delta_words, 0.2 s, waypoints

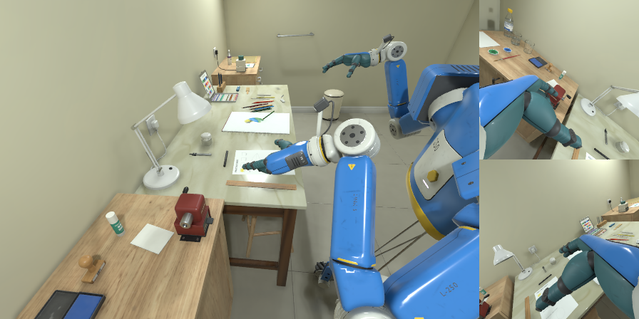R 389 253 947, -77 42 -48, -54 -4 84, 96, tips 15 -12 123, 21 106 124, 4 106 125. L 42 321 464, -41 40 82, 79 -28 54, 66, tips 15 9 124, 15 -101 125, 6 -44 75. Base. Camera 598, -3 58 81, 100 5 0

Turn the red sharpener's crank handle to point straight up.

R right 0 L left 23 down 9 away 9 tipnear 7 cw 2 tipleft 3 close 19t500485501i500514501m500500499 B500500500
